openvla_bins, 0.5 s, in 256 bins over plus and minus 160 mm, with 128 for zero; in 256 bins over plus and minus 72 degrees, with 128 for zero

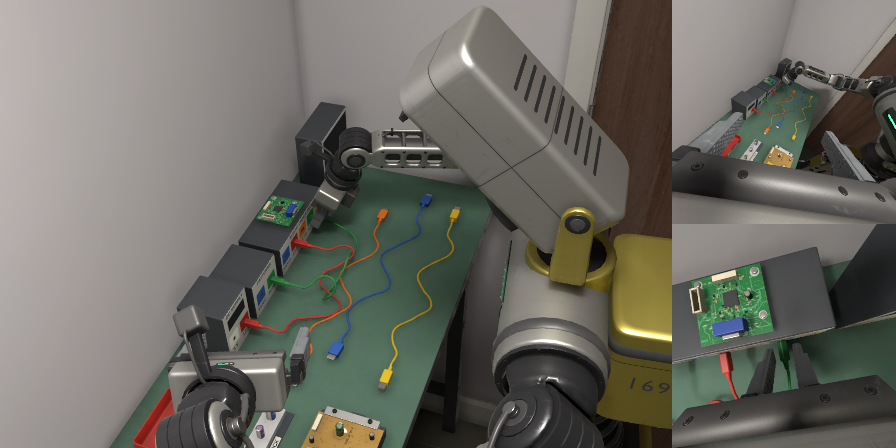R -33 -15 1576, -33 60 73, 36 -63 68, 25. L -96 133 877, 11 -28 95, 99 -6 -13, 110. Base. Camera 1071, -6 -75 -66

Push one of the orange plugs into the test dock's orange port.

140 134 84 126 109 110 58 128 128 128 128 128 128 255 128 128 128
